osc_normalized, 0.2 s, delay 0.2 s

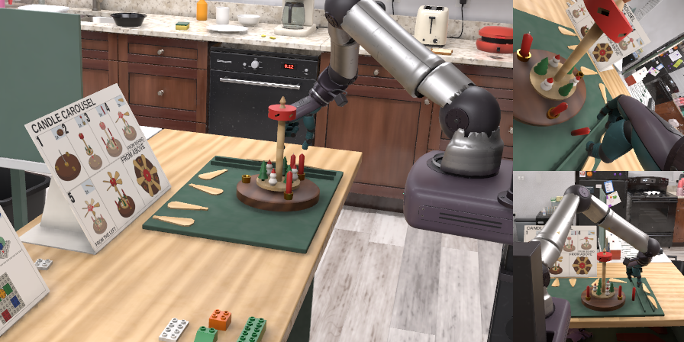R 518 -351 108, 9 -15 -99, 86 50 0, 29, tips 15 16 124, 15 77 125, 6 44 74, -10 41 66, -22 39 59. Base. Camera -16 1450 689, 31 -89 -33, -94 -35 4

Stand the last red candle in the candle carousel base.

[-0.003, 0.000, -0.002, 0.000, 0.000, 0.000, 0.40, 0.000, 0.000, 0.000, 0.000, 0.000, 0.000, 0.000, 0.000, 0.000, 0.000, 0.000, 0.000, 0.000, 0.000, 0.000, 0.000, 0.000, 0.000]
